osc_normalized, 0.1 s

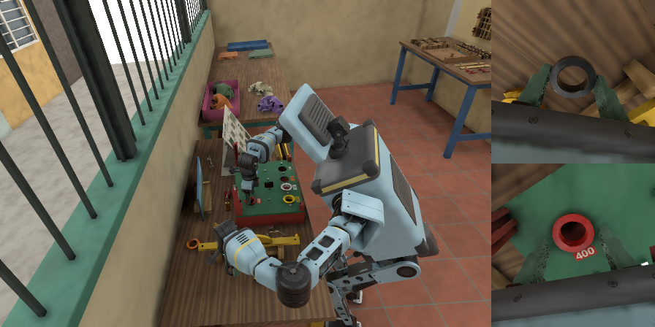R 519 46 112, 2 0 -100, 8 -100 0, 66. L 489 402 58, 0 -1 -100, 76 -65 1, 57. Base. Camera 141 1036 1065, 30 -76 -58, -95 -31 -8

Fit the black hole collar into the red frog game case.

[0.000, 0.000, 0.000, 0.000, 0.000, 0.000, -0.20, 0.000, 0.000, 0.043, 0.000, 0.000, 0.000, 0.14, 0.000, 0.000, 0.000]
